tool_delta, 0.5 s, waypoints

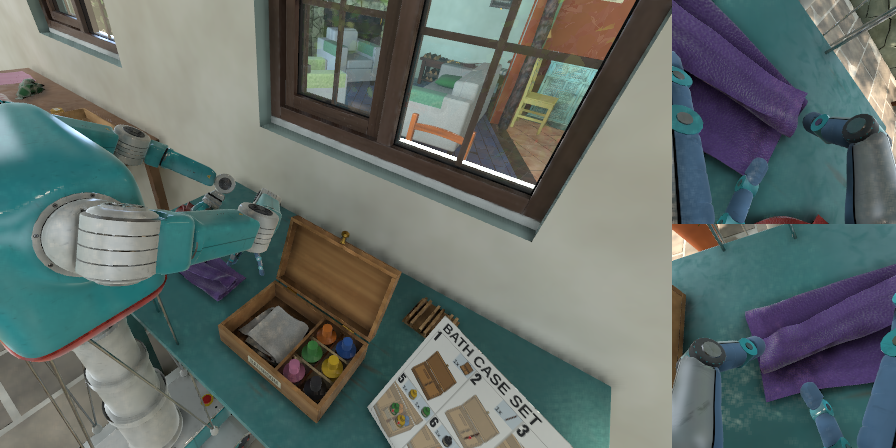R -250 744 731, -43 70 -57, -4 62 79, 45, tips 0 -29 123, 96 0 108, 0 29 123, -96 0 108. L -420 749 833, -46 64 -62, -33 -76 -55, 45, tips 0 29 123, 92 0 112, 0 -29 123, -97 0 108. Base. Camera 811, 6 61 79, 100 -10 0

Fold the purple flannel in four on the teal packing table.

R488507463477487497501t500500500i500500500m500500500r500500500 L497487455529502497501t500500500i502500498m500500500r500500500 B500500500
